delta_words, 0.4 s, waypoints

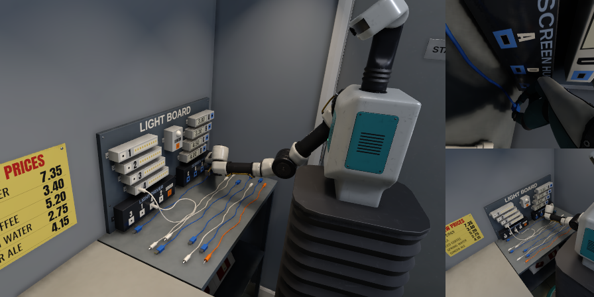R 14 667 1371, 41 74 53, -77 -3 64, 4, tips 14 33 124, 16 59 126, 7 45 63, -10 41 57, -22 41 51. Base. Camera 701, 2 38 93, 100 -6 0

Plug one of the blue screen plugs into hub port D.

R right 3 up 2 near 1 tipnear 1 ccw 2 close 4t503515495i502484494m500500499r499502499l500501500 B500500500
